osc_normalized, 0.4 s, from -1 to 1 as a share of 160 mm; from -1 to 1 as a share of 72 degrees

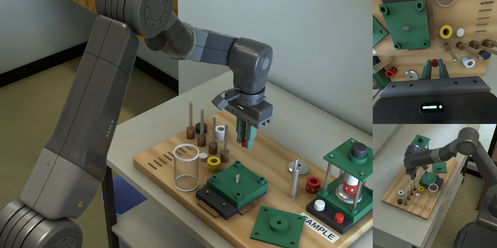R 633 53 104, 0 0 -100, -1 100 0, 17. Base. Camera -182 -663 946, 53 60 -59, 75 -66 0

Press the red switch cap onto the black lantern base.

[-0.533, -0.374, 0.058, 0.000, 0.000, 0.000, 1.00, 0.000, 0.000, 0.000]
